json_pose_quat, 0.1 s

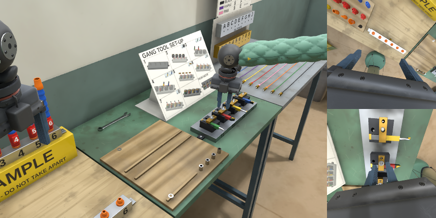R 523 -748 949, 0 0 -100, -100 3 0, 24. L 743 6 1207, 0 0 -100, 0 -100 0, 110. Camera 350 268 1559, 33 -78 -53, -92 -40 0
{"right": {"position": [0.523, -0.748, 0.949], "rotation": [0.001, 0.695, -0.719, -0.002], "gripper": 0.024}, "left": {"position": [0.743, 0.006, 1.207], "rotation": [0.001, -1.000, -0.001, 0.001], "gripper": 0.110}}

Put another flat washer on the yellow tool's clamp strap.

{"right": {"position": [0.534, -0.736, 0.960], "rotation": [0.003, 0.692, -0.722, 0.001]}, "left": {"rotation": [0.002, -1.000, -0.001, 0.001]}}
